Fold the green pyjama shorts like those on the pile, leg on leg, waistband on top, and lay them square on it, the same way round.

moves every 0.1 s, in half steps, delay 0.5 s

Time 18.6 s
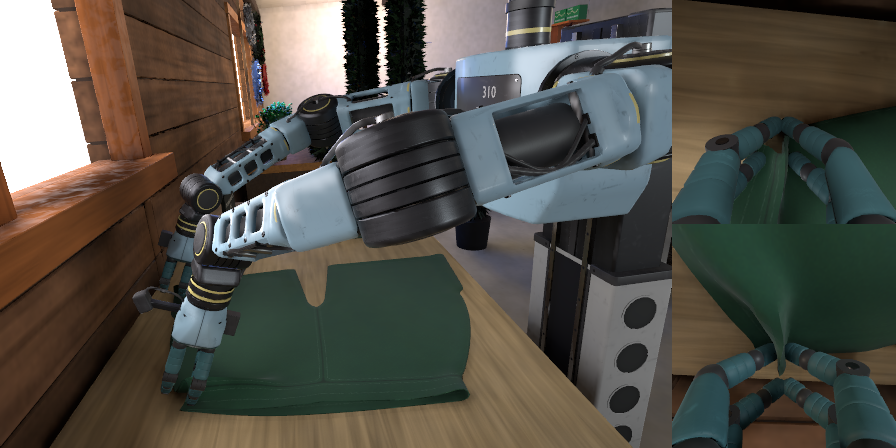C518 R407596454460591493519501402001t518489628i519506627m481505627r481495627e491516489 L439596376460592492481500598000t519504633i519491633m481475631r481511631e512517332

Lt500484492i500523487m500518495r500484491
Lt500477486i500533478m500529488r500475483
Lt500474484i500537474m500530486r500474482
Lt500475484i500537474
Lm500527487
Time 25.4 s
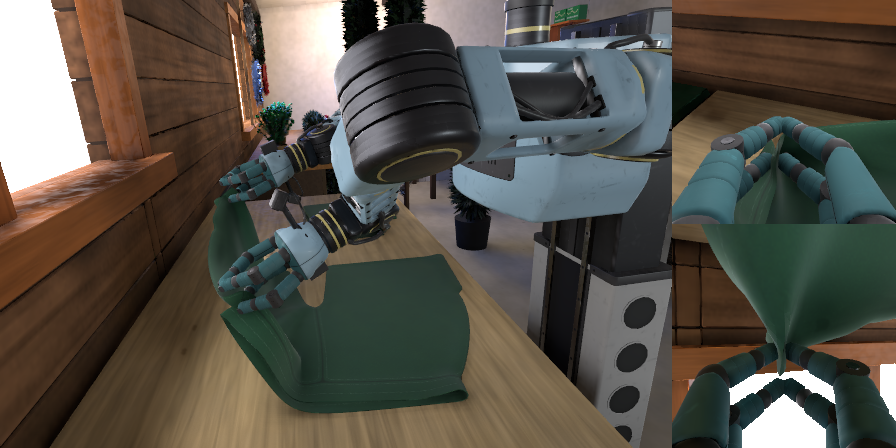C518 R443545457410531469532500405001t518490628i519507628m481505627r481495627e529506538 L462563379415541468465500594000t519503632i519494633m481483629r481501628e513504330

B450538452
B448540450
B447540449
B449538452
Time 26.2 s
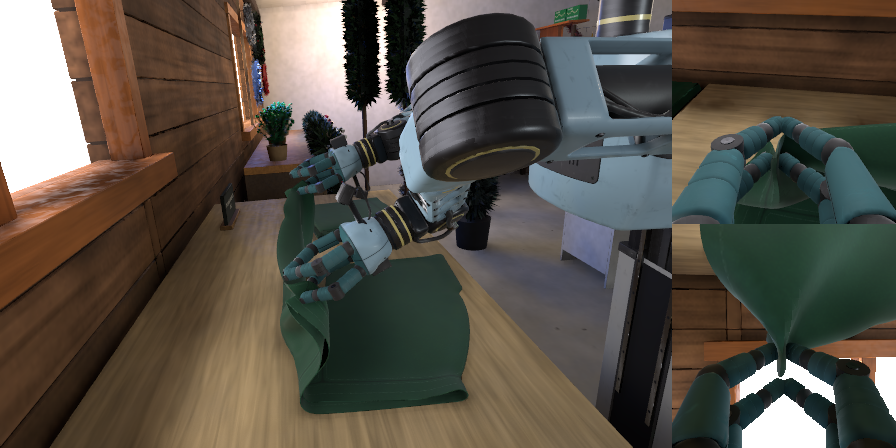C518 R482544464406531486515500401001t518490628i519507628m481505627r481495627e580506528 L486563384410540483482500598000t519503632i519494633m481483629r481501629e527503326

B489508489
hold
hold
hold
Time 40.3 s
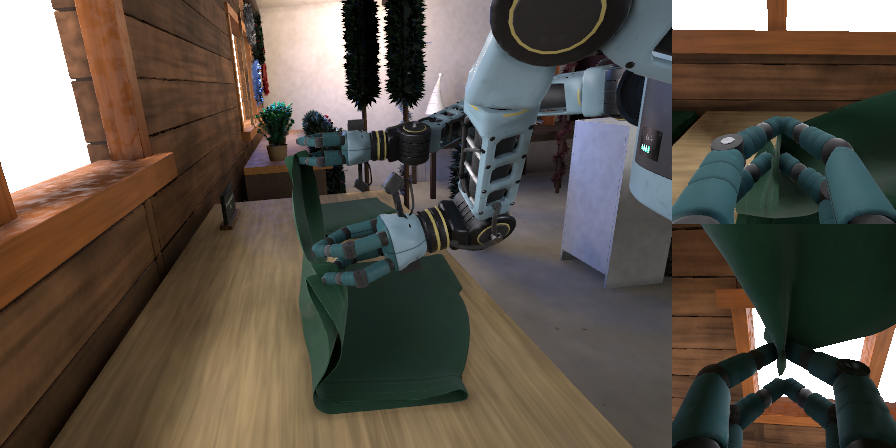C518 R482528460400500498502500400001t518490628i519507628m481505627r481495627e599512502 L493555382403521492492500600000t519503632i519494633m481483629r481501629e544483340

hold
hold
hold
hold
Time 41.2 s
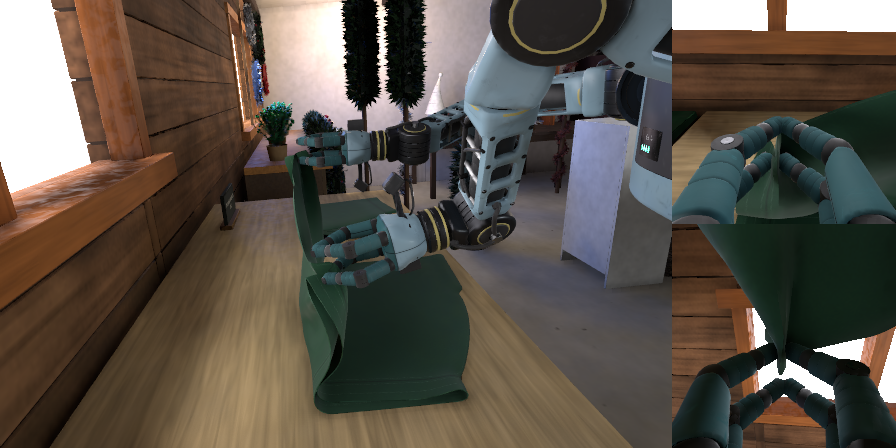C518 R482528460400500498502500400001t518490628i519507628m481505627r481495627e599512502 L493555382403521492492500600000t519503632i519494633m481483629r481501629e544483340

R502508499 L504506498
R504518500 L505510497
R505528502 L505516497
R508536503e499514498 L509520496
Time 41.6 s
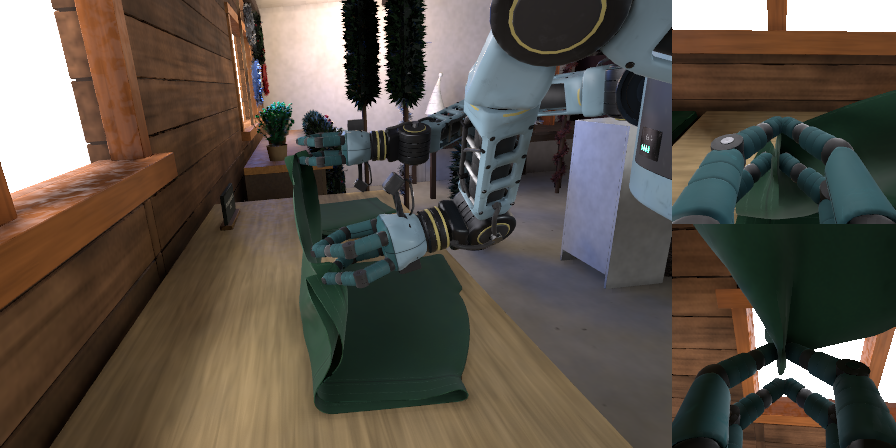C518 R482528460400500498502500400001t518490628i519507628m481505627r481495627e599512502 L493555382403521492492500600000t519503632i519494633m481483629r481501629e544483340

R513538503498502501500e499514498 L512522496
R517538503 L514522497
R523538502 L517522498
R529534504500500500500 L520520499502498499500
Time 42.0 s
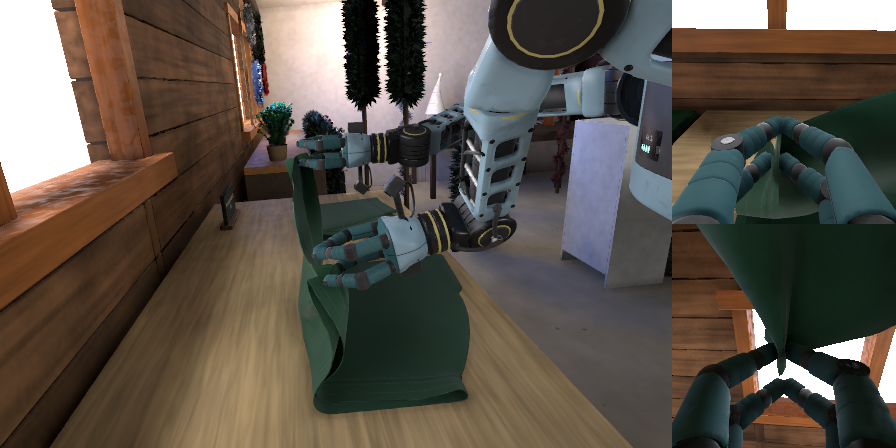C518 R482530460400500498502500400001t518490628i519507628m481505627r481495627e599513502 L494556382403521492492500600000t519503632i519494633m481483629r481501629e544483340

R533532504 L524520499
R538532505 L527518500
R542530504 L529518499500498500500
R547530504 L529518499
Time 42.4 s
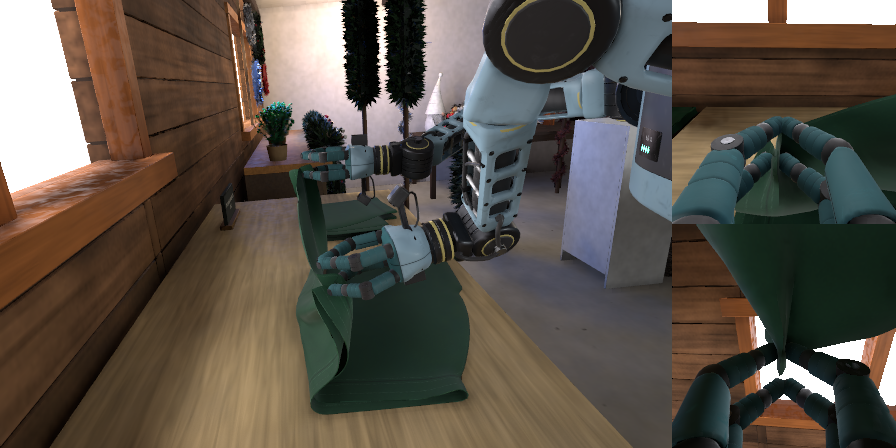C518 R483536461400500499501500400001t518490628i519507628m481505627r481495627e600515502 L495560382403521492492500600000t519503632i519494633m481483629r481501629e544486342

R547530504 L529518499
R549534504 L530518501500498500500
R548536503 L530518501501498502500
R551540504 L529520499
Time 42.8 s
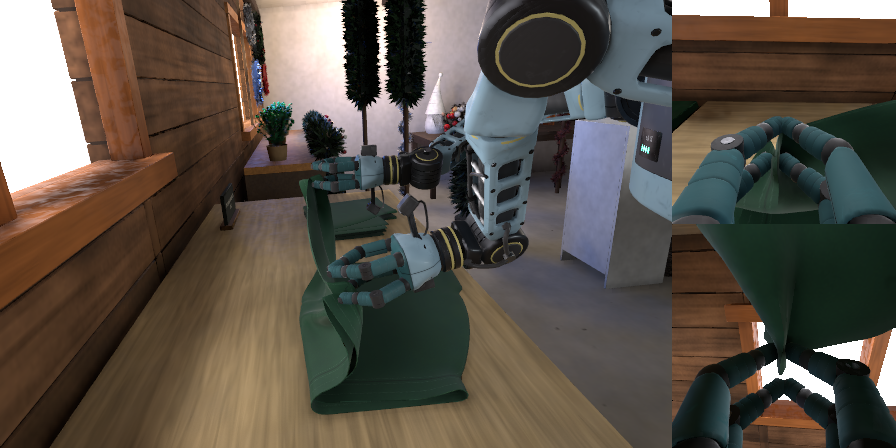C518 R489542462400500499501499400001t518490628i519507628m481505627r481495627e603517504 L499563382403521491491500600000t519503632i519494633m481483629r481501629e543489343

R550540502 L530522498499498503500
R551542504 L530524498
R551544504e521504505 L531526500
R552546505e523504506 L531526500501498502500
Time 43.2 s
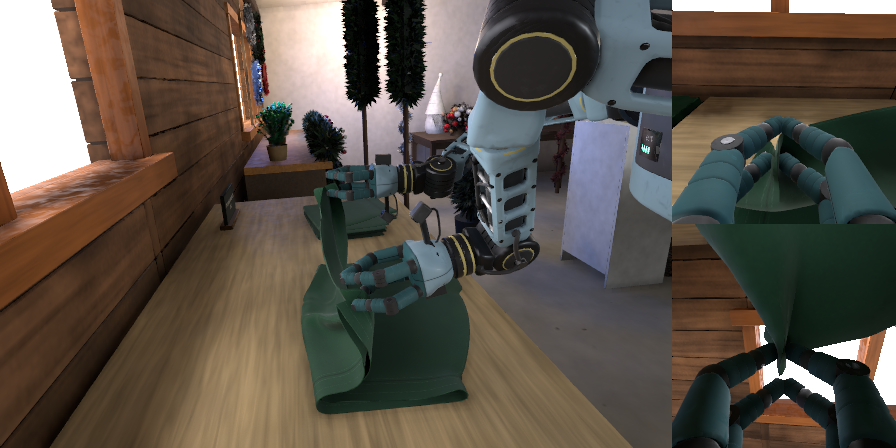C518 R496547463400500499501500400001t518490628i519507628m481505627r481495627e608519505 L503566383403521490490500600000t519503632i519494633m481483629r481501629e543491346

R553548503 L531528500
R555550504 L531528500
R555550504 L534528501
R555548504 L534528501
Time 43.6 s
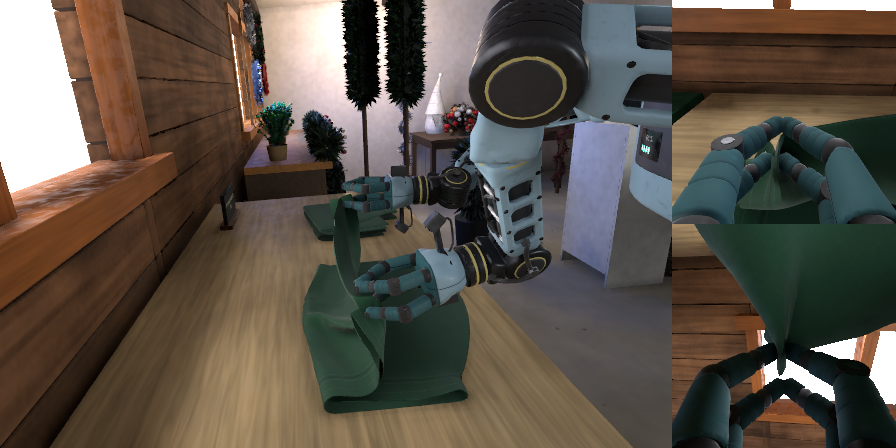C518 R504554464400500499501500400001t518490628i519507628m481505627r481495627e613521507 L507570383403520489489500599000t519503632i519494633m481483629r481501629e543495348

R554546504 L534528501
R551544504 L533528499
R547540501 L531526500
R541534502 L527524500
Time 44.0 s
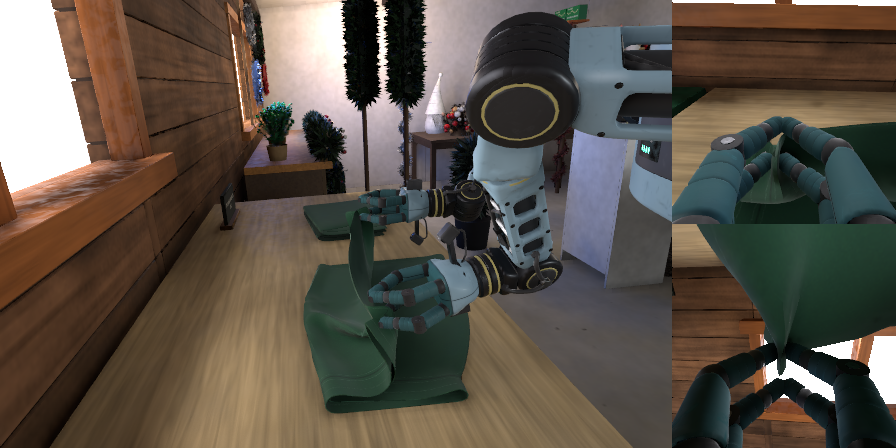C518 R512562465400500499501500400001t518490628i519507628m481505627r481495627e617522508 L512574383402519489489499599000t519503632i519494633m481483629r481501629e543500351

R536528500 L522520500
R527522500 L519514497
R520516499 L514510497
hold
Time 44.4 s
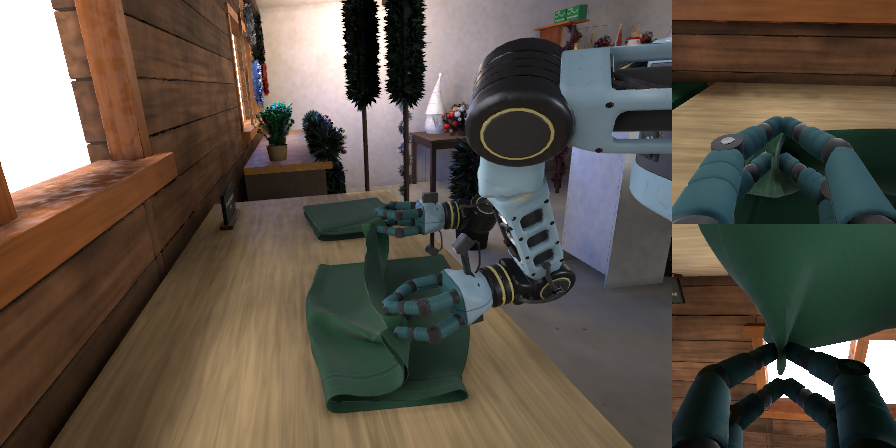C518 R520569466400500499501499400001t518490628i519507628m481505627r481495627e620524508 L517579384402519489488499599000t519503632i519494633m481483629r481501629e544505354

hold
hold
hold
R502498499
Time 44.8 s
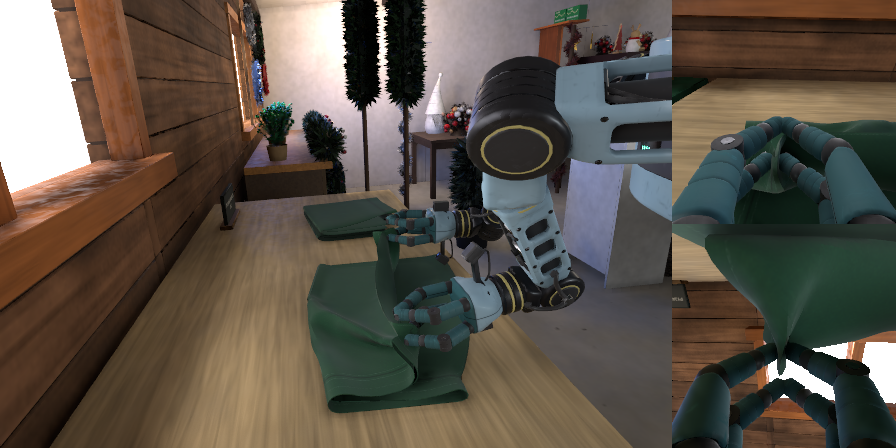C518 R526574466400500499501499400001t518490628i519507628m481505627r481495627e622525508 L521582384402519489488499599000t519503632i519494633m481483629r481501629e545509356

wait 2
R506498499
R509498500 L505500497
R516500501 L510500497498498501500
R521500503502500499500 L513500500
R527500504 L515498499
R527500504 L515498499
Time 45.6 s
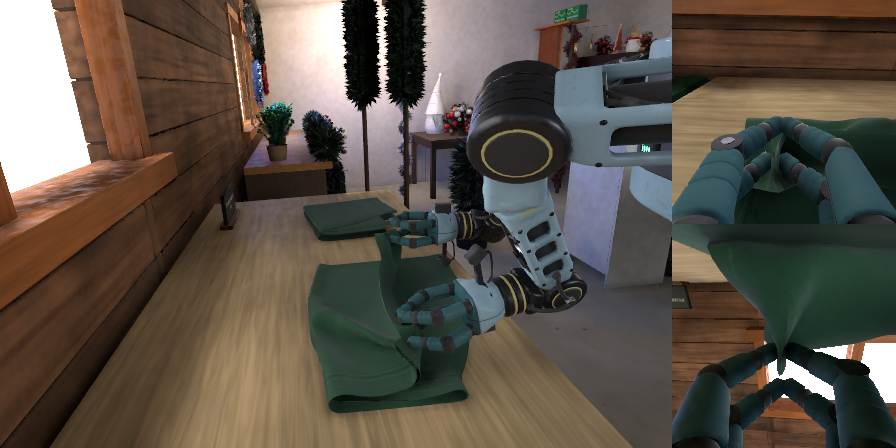C518 R526575466400500499501499400001t518490628i519507628m481505627r481495627e623525508 L521582384403519489488499599000t519503632i519494633m481483629r481501629e545510356

R522500504 L513498498
R517498503 L511500499
R512498501
hold
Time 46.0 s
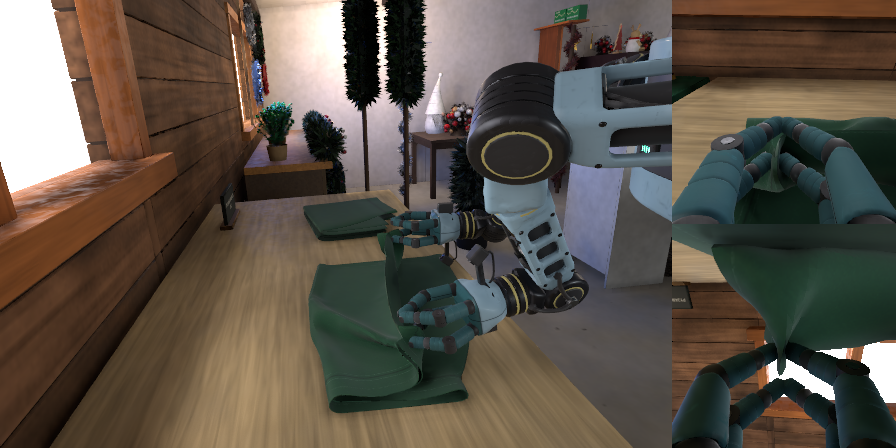C518 R528575467400500499501500400001t518490628i519507628m481505627r481495627e624525508 L522583384403519488488500599000t519503632i519494633m481483629r481501629e545511357

hold
hold
hold
R504498500
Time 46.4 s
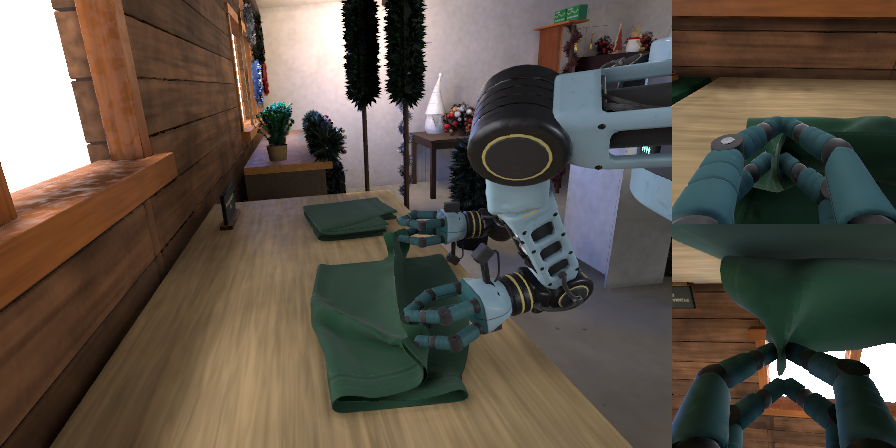C518 R532575468400500499501500400001t518490628i519507628m481505627r481495627e626524509 L524582384403519488488500599000t519503632i519494633m481483629r481501629e546511357

R508498498
R515498499
R520498499500498500500 L502500499
R522500500
R522500500 L503500501500502500500
R520500499
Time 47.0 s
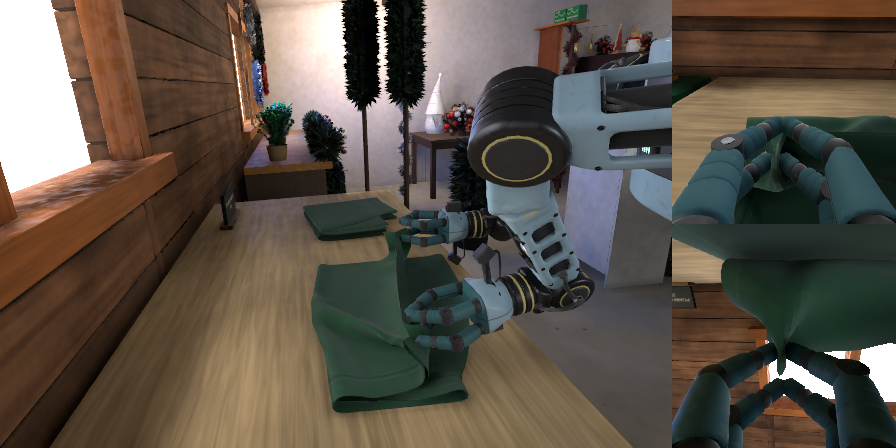C518 R532575468400500499501500400001t518490628i519507628m481505627r481495627e627524509 L525583384403519488488500599000t519503632i519494633m481483629r481501629e546512358

R515498499
hold
R506498499
hold
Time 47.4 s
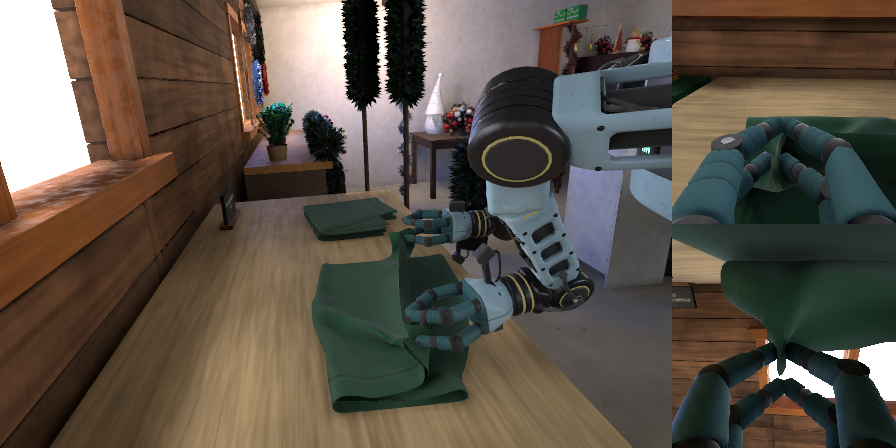C518 R535575468400500498502500400001t518490628i519507628m481505627r481495627e629523509 L525583385403519488488500599000t519503632i519494633m481483629r481501629e546512358

hold
hold
Rt500514493i500479488m500481489r500519489 Lt500479487i500533477m500525488r500479485
R501498497t500505498i500492496m500494497r500506497 L501498497t500490493i500520488m500518495r500490494
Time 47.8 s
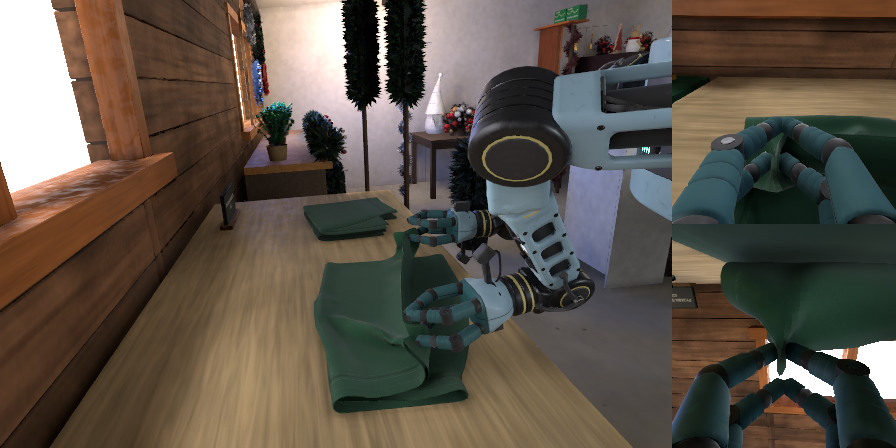C518 R537575468400500498502500400001t518490628i519507628m481505627r481495627e630522509 L525583385402519489489500599000t519503632i519494633m481483629r481501629e546512358

R499498498t500492502i500510502m500512503r500488503 Lt500514499i500492497m500499500r500515501
Rt500489503i500514503m500516504r500485504 L498496496t500508499i500495498m500505501r500510502
R496496497t500480502i500523503m500521503r500479503 Lt500516500i500483499m500492501r500522502
Rt500491501i500512502m500510502r500490502 Lt500506501i500491501m500497502r500514502
Rt500488501i500514501m500514501r500485501 Lt500515500i500483500m500486501r500522500
R504498498501500502500t500496500i500506500m500508500r500492500 L504500498502498499500t500505500i500494500m500495500r500505500
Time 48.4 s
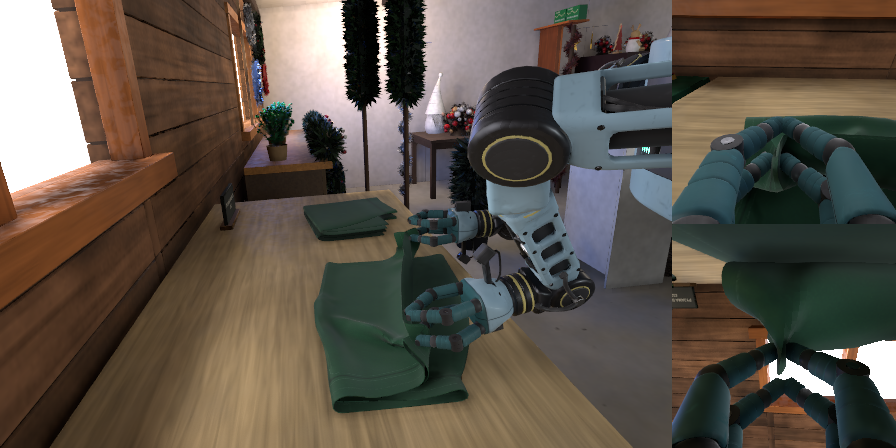C518 R538575468400500498502500400002t518490628i519508628m481506627r481494627e630522509 L525583385402519489489500599000t519505632i519494633m481484630r481503629e546512358

R508500498t500491500i500509500m500512500r500489500 L506500499t500515500i500484500m500485500r500511500
R513502500r500493500 L511502499t500512500i500488500r500507500
R518502500502502499500t500496500m500505500 L516504501500500496500
R524504499 L521504501501498493500
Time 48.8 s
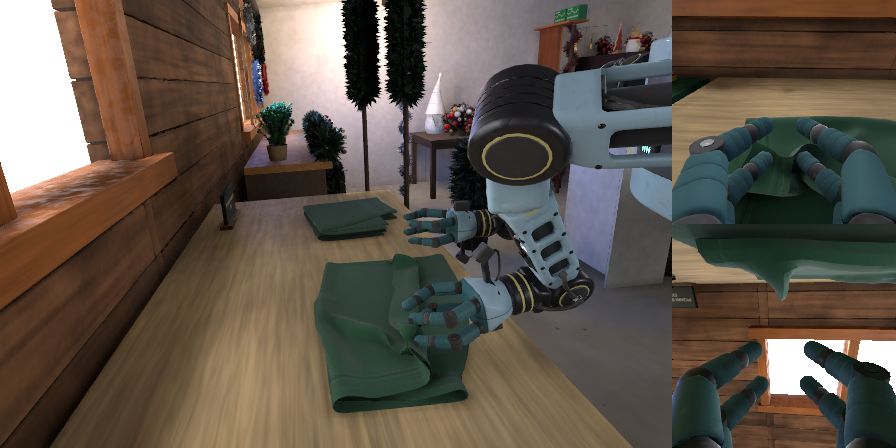C518 R537575468400500498502500400036t518473631i519526631m481523631r481477631e630522509 L524582385402519489489500599020t519519631i519482631m481481631r481522631e546511358

R530504501501500497500 L525504501502498490500
R532502502 L529502499502496490500
R535498503498500496500 L531500500502498490500
R536494504 L532494502502498490500
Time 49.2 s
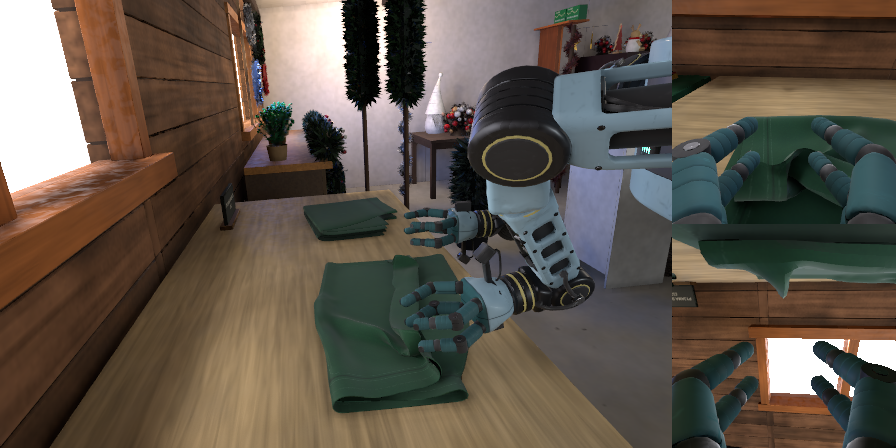C518 R538575468400500498502500400054t518465631i519534631m481535631r481466631e630522509 L525583385403519488488500599050t519534632i519467631m481467631r481533631e546511358

R536488504501500497500 L532486502501498488500
R534482505501500497500 L530476501501496488500
R530472507501500497500 L527464500502496486500e494468492
R526464507501500497500 L522454500504498485500
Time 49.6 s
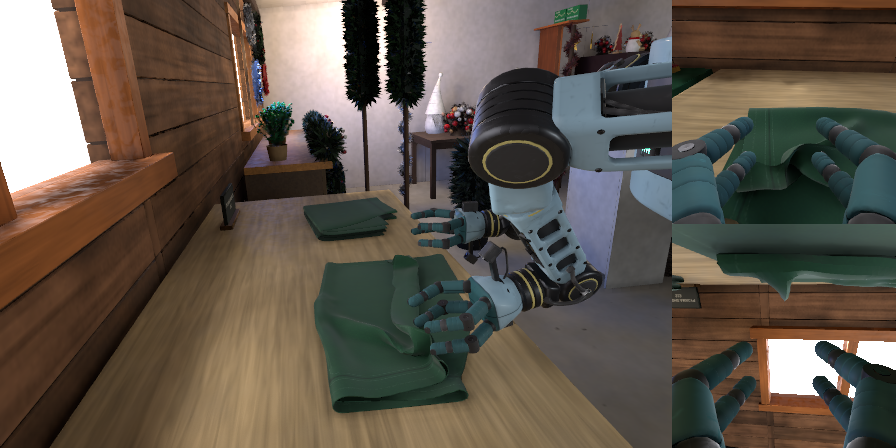C518 R542576469400501499501501400055t518464631i519535631m481536631r481465631e633521509 L529583385404524487486500599055t519536631i519465631m481465631r481535631e546512358

R520458508501500497500 L518448500504500482500e496426488
R517456507500500496500 L513448498504500480500e501416488
R512462505 L510454497504500480500e505420488
R508470503 L505464497502500481500e501434479
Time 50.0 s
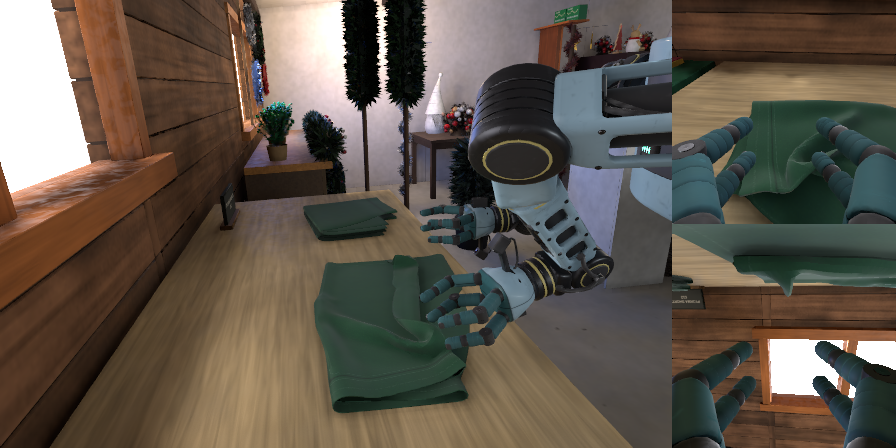C518 R548574470400503499501500400055t518464631i519535631m481536631r481465631e638518510 L534581386406531486485500599055t519536631i519465631m481465631r481535631e545511357

R504480500501500497500 L504476498502500486500e504458485
Le502478490
hold
hold
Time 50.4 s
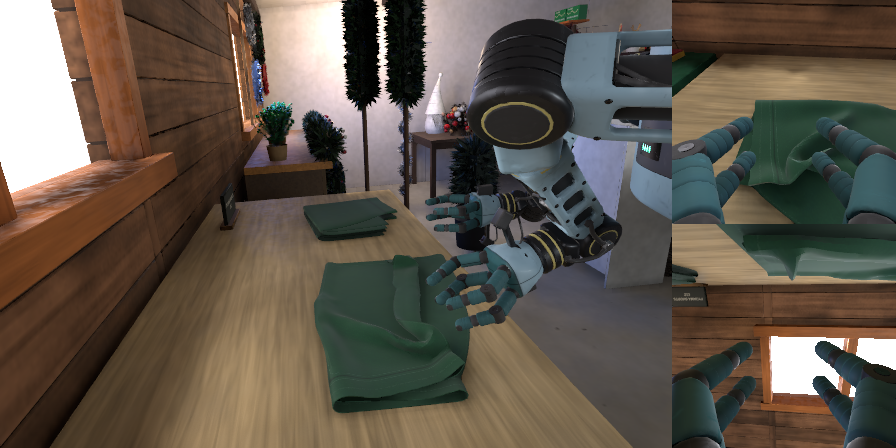C518 R551568471400506499501500400055t518464631i519535631m481536631r481465631e645512509 L537574386410540486485500599055t519536631i519465631m481465631r481535631e545502355

hold
hold
R489500496499500489500t500494500i500506500m500506500r500494500 L500498500502500490500t500506500i500494500m500493500r500506500
R473500496500500478500t500493500i500508500m500507500r500492500 L496496502503502479500t500507500i500492500m500492500r500508500
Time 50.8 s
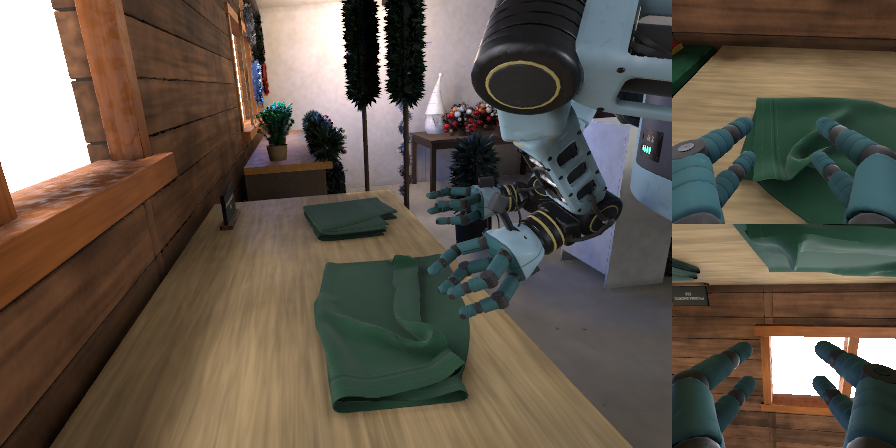C518 R552565472400507499501501400055t518464631i519535631m481536631r481465631e649509508 L537570386413547487485500599055t519536631i519465631m481465631r481535631e545493353

R449500492500500469500 L491492509503504470500
R428500487500500464500 L485490514503504465500
R412500481499498462500m500502500 L480488523504504464500
R403500481501498462500 L476488528504504464500
R405500480501498457500 L472488534505506466500
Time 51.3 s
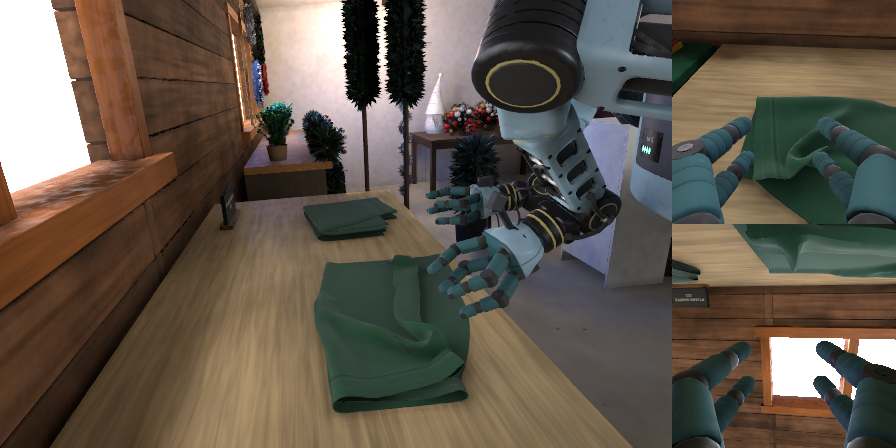C518 R551565472400509499501500400061t518461631i519538631m481538631r481462631e649509508 L537570386414549487485500599061t519539631i519462631m481462631r481538631e545493352

R411498479501500453500 L468486538505506466500
R425498479499500449500e410512503 L465488542505506466500
R436498480500500446500e406498500 L462488546504506464500
R448500481500498446500e408494495 L462492548504506464500
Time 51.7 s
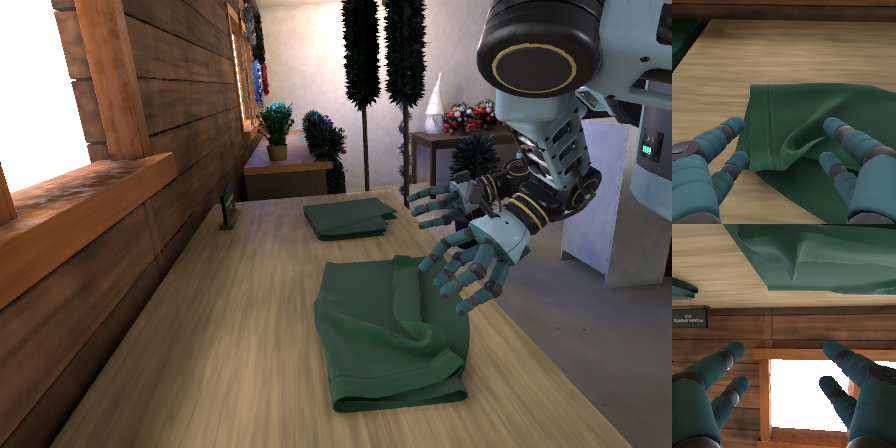C518 R539567471404528499501500400069t518457631i519543631m481542631r481457631e646510509 L535569389425565489487502599069t519543631i519457631m481457631r481543631e543489344

R458502483500498446500e408488490 L460494549505506466500
R470506484500498446500 L458500550505506466500
R477508485500500446500 L458504550505506466500
R482512487502500445500 L460510549505506466500
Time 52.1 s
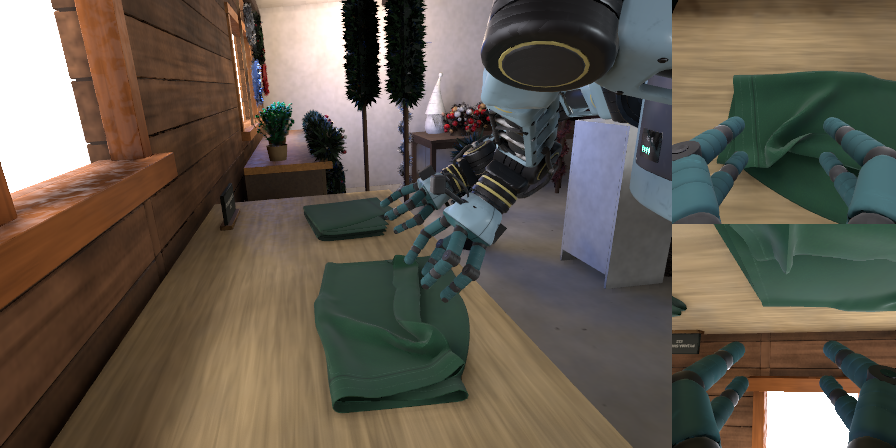C518 R525567469414551500501500400070t518457631i519543631m481543631r481457631e633514510 L530568395438578492490502599070t519543631i519457631m481457631r481543631e542488337

R487516487500500446500 L461516547505504466500
R490522489500500446500 L462524544505504466500
R493528490500500446500 L462530541505504466500
R495536489500500446500 L466540539505506466500
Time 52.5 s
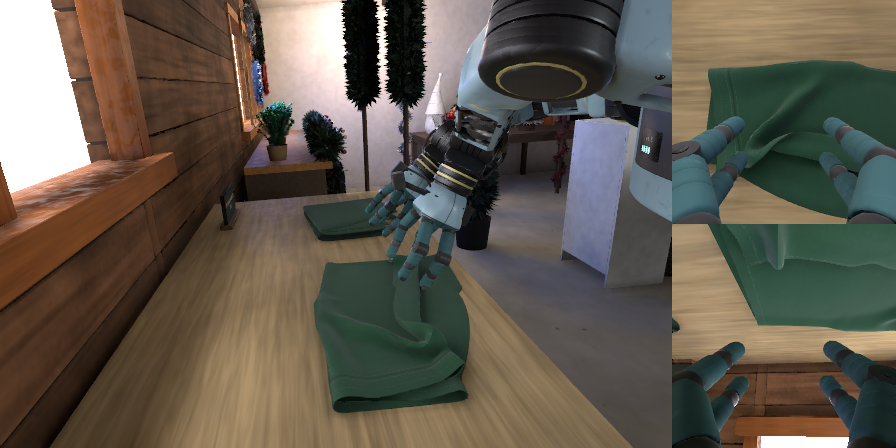C518 R518569467432573499501500400070t518457631i519543631m481543631r481457631e619513509 L524568404454589495493502600070t519543631i519457631m481457631r481543631e541490335

R495542489501500448500 L468548534504506467500
R495550489502500459500 L474558529503504474500
R494558492501500470500 L480566523502502481500
R495564494501500479500 L487570518501500488500
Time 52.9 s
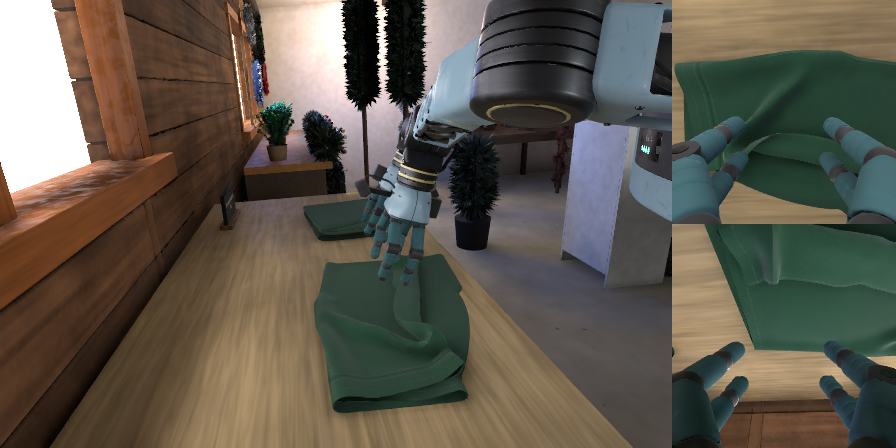C518 R516572465456590499501500400070t518457631i519543631m481543631r481457631e607511506 L517570412472596497495501600070t519543631i519457631m481457631r481543631e540496339

R493564495501500484500 L488572513502500490500
R493562495501500484500 L491570509501500493500
R491556496502500486500 L494564505501500493500
R494544496502500486500e465516466 L496550502501500493500
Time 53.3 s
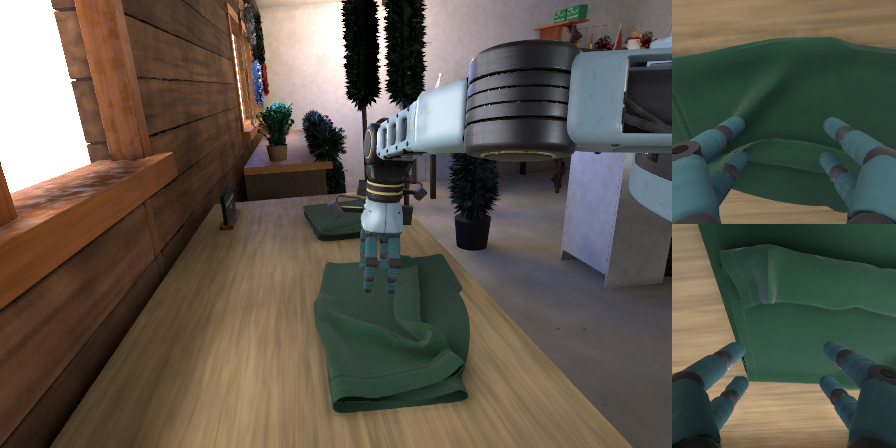C518 R516580464482598499501500400070t518457631i519543631m481543631r481457631e594512500 L512578418490599499498500600070t519543631i519457631m481457631r481543631e541505345

R496532497502500486500 L500536500501500493500
R498518496 L501520497
hold
hold
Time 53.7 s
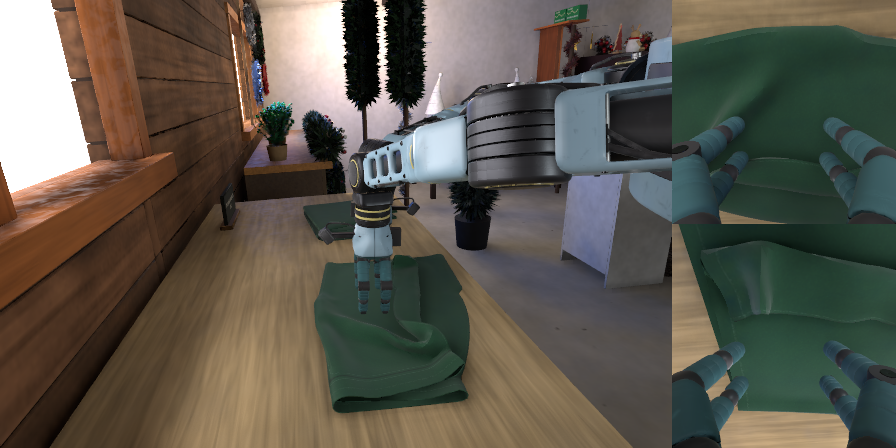C518 R515590463492600499501499400070t518457631i519543631m481543631r481457631e588516495 L510590420496600500498500600070t519543631i519457631m481457631r481543631e543514352

hold
hold
hold
R508498498 L508500498
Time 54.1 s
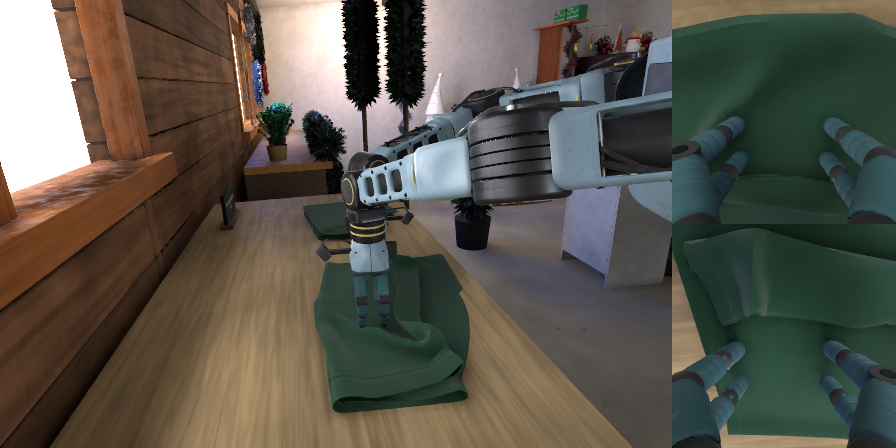C518 R514595463499600500501500400070t518457631i519543631m481543631r481457631e583518490 L510595421500600500498500600070t519543631i519457631m481457631r481543631e545519355

R516500501 L517500498
R530500501 L528500497500502500500
R539502503499500498500 L539500498
R547500504 L547500496
R552500505 L554500496
R555500506 L555500495
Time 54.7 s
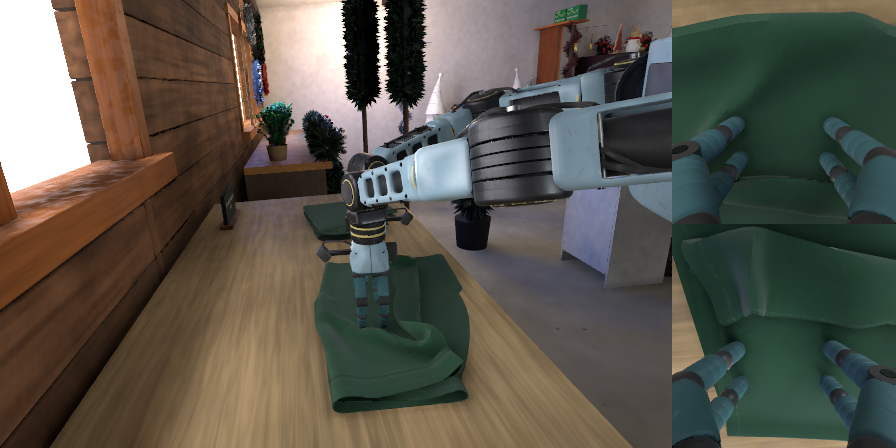C518 R514596463499600500501500400070t518457631i519543631m481543631r481457631e583519489 L510596421500600500498500600070t519543631i519457631m481457631r481543631e545519355

R555500506 L553500494
R550500506 L551498495
R547498505 L547498495
R541498506 L542498495
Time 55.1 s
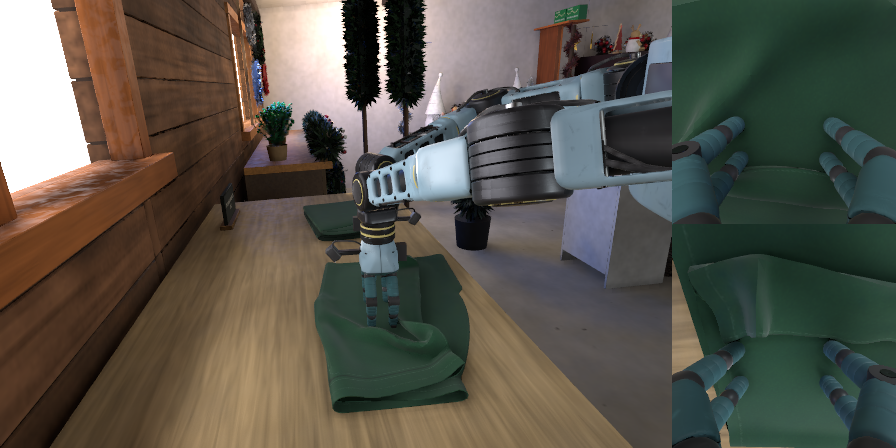C518 R519596464500600500501500400070t518457631i519543631m481543631r481457631e587518493 L515596421499600500499500600070t519543631i519457631m481457631r481543631e544518353

R536498504 L536498496
R527498504 L528498497
R521498501 L521498496
hold
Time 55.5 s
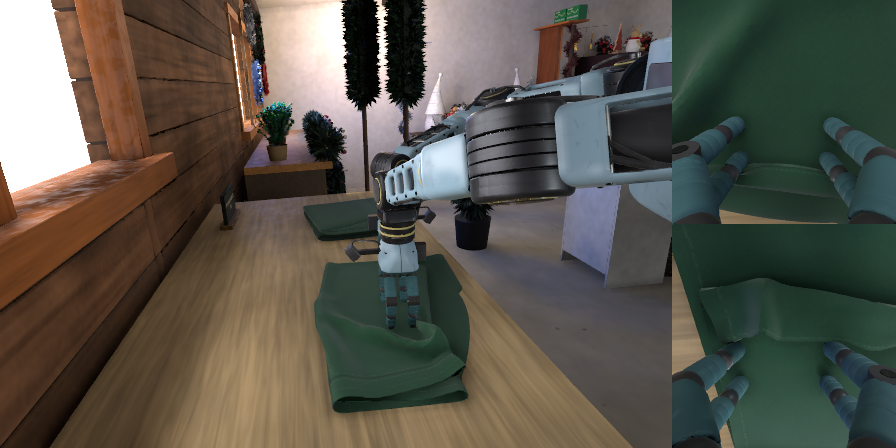C518 R527596465500600500501500400070t518457631i519543631m481543631r481457631e593518498 L523596420499600500499500600070t519543631i519457631m481457631r481543631e543517350

hold
hold
hold
hold
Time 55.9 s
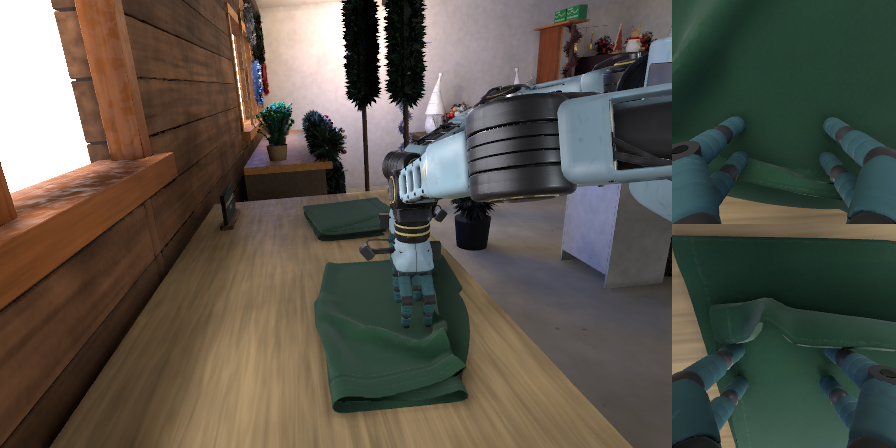C518 R533596466500600500501500400070t518457631i519543631m481543631r481457631e597518501 L529596420499600500499500600070t519543631i519457631m481457631r481543631e542516348

hold
hold
hold
R502502499
R502504499
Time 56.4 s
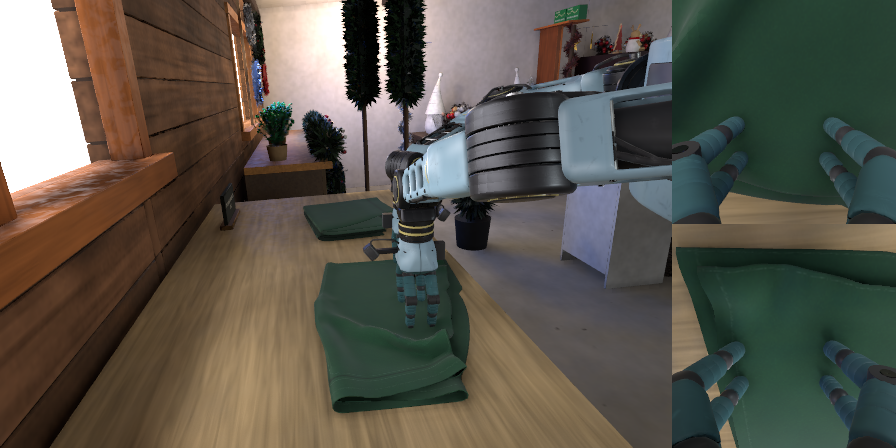C518 R534596466500600499501499400070t518457631i519543631m481543631r481457631e598517501 L530596420500600500499500600070t519543631i519457631m481457631r481543631e542516348

R501508497503500501500
R501508497
R501508497
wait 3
R502504499
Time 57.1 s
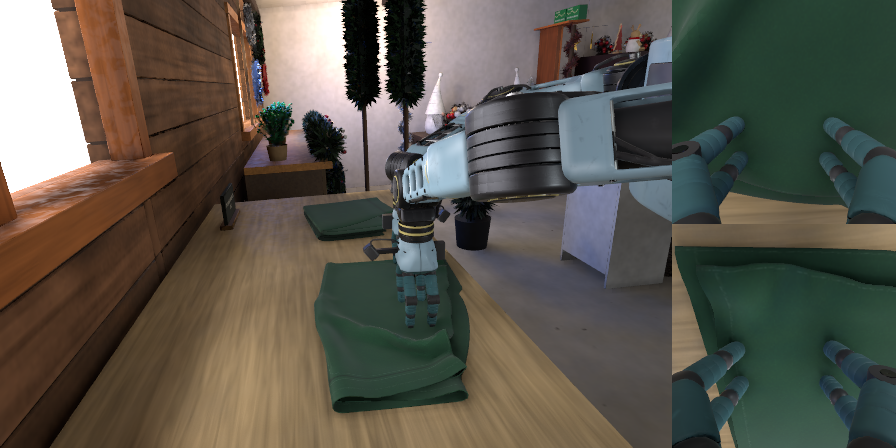C518 R534597466500600500501500400070t518457631i519543631m481543631r481457631e598518501 L530596420500600500499500600070t519543631i519457631m481457631r481543631e542516348

Rr500501500
Rm500501500
hold
R502502499i500499500
Rt501500500
hold
R502504499
Rm500501500
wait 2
Rt500499500 L510500497
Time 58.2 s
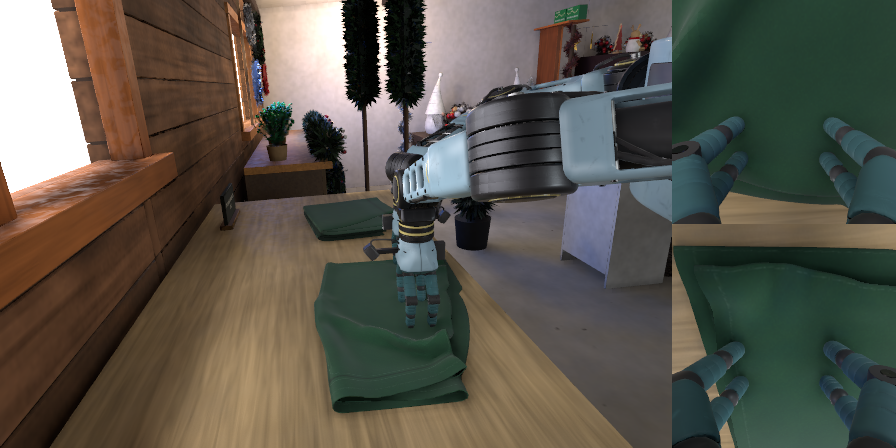C518 R534597466500600500501500400070t519457631i519543631m481543631r481457631e598518501 L530596420500600500499500600070t519543631i519457631m481457631r481543631e542516348

L521500496
L539498494
Rt499499500 L555498493
L565500492499500498500
L572502493
L571504494
Rm500502500 L569506495
L560506495e502494508
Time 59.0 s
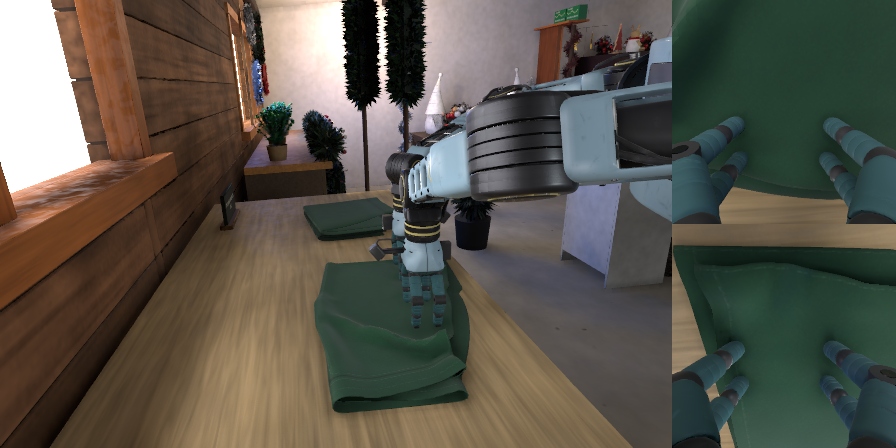C518 R534597466500600500501500400070t519457631i519543631m481543631r481457631e598518501 L534596419500600500499500600070t519543631i519457631m481457631r481543631e542515347

L553504494
L543498492
L534490487
Rt501500500 L524480481500498500500t500491499i500514499m500513499r500486499
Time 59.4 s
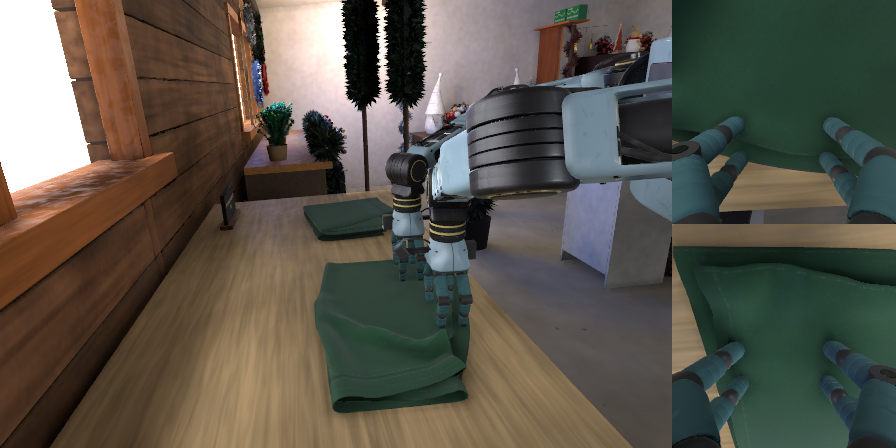C518 R534597466500600500501500400070t518457631i519543631m481543631r481457631e598518501 L545596418500600500499500600070t519543631i519457631m481457631r481543631e541514347

L519470475500496500500t500482498i500527496m500527496r500473496
Ri500499501 L511460468t500474495i500538490m500538490r500462490
Rm500501500 L503452461499496498500t500497500i500503500m500503500r500497500
L496448455499496498500t500508502i500486503m500486503r500514503
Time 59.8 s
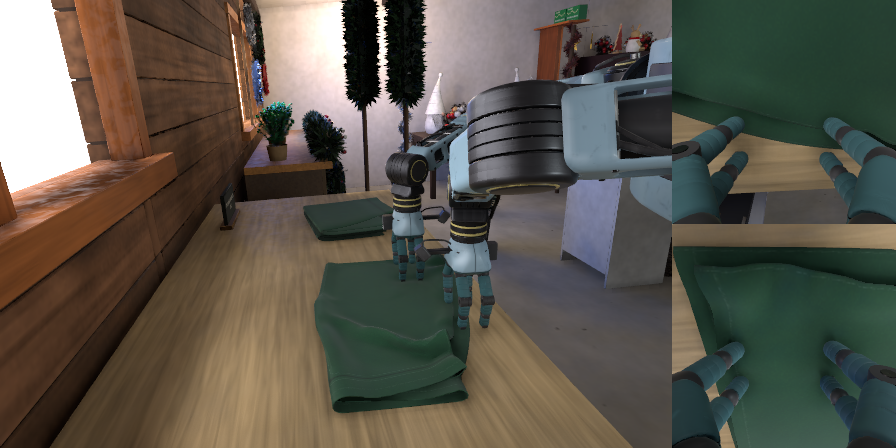C518 R534597466500600500501500400070t518457631i519543631m481543631r481457631e598518501 L553597418500600500499500600070t519543631i519457631m481457631r481543631e542513347

L488446450499496498500t500509503i500483505m500483505r500517505
L481448445500496500500t500503501i500491502m500491502r500509502
L476452443500496500500i500501500m500501500r500499500
Rt499500500i500499500 L469460442500494500500t500496499i500507499m500508499r500493499
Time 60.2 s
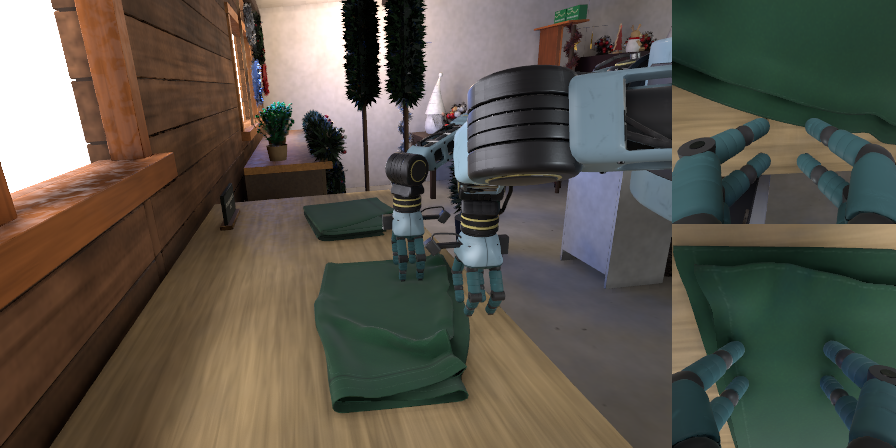C518 R534597466500600500501500400070t519457631i519543631m481543631r481457631e598518501 L555592414500600500497500600021t519522628i519485627m481485627r481515627e541510344

L464466442t500495500i500504500m500505500r500496500
L460474442499494498500t500499500i500501500m500502500
L457480441t500493499i500510498m500510498r500490498
L455490442497494499500t500495500i500503500m500502500r500497500
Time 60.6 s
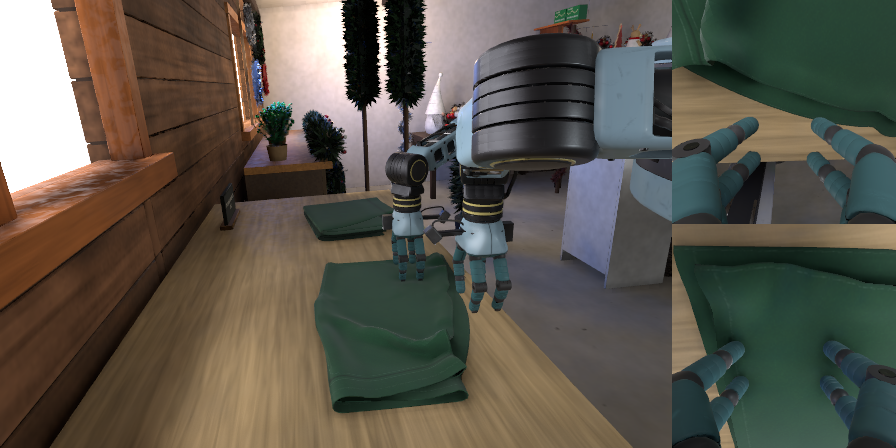C518 R534597466500600500501500400070t519457631i519543632m481543631r481457631e598518501 L553584406500600500495500600046t519532631i519469631m481469631r481531631e539505336

L454496445t500494499i500509498m500509498r500491498
Ri500499499 L455506446498494501500t500497501i500501501m500501501r500499501
Rt500499500 L454512449t500496499i500506499m500507499r500494499
L456522453500494500500t500489497i500515495m500516495r500484495
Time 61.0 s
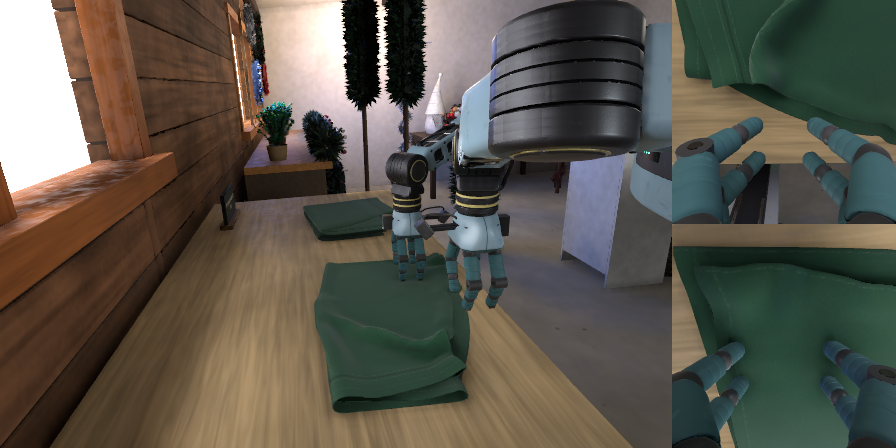C518 R534597466500600500501500400070t518457631i519543631m481543631r481457631e598518501 L548578397500600501492499600038t519528631i519474631m481474631r481526631e538502325

Rr500500501 L459528458500494500500t500496501i500503501m500503501r500497501
Rt501500500r500500501 L463534462500494500500i500500502r500500502
Ri500499501r500500501 L468536467498494501500t500503501i500497502m500497502r500503502
Rr500500499 L473536473498494501500t500494498i500508498m500508498r500492498
